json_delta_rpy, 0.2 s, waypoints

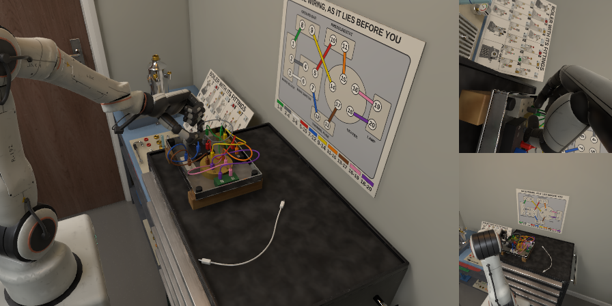R 565 266 83, 61 -52 -60, 65 76 0, 6, tips 25 47 155, 25 86 157, 9 62 102, -14 57 93, -31 56 83. Base. Camera 238 -651 740, 34 72 -60, 91 -42 0

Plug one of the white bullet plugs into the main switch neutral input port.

{"arm": {"position": {"x": -0.7, "y": 0.6, "z": 5.1}, "grip": 0.06, "thumb": {"thumb_x": -1.0, "thumb_y": -1.0, "thumb_z": -1.0}, "index": {"index_x": 0.0, "index_y": 2.0, "index_z": -1.0}, "middle": {"middle_x": 0.0, "middle_y": 0.0, "middle_z": 3.0}, "ring": {"ring_x": -0.1, "ring_y": 0.2, "ring_z": 0.2}, "little": {"little_x": 1.1, "little_y": -0.7, "little_z": 1.3}}}
